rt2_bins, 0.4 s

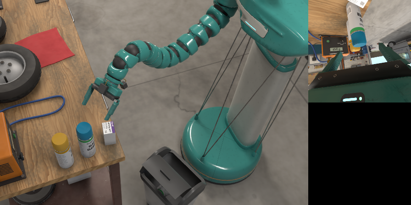R 850 131 1125, 65 41 -64, -53 85 0, 110. Camera 1001 1007 2428, -24 -52 -82, -93 36 4

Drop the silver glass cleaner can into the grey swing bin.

0 129 127 126 128 128 127 1
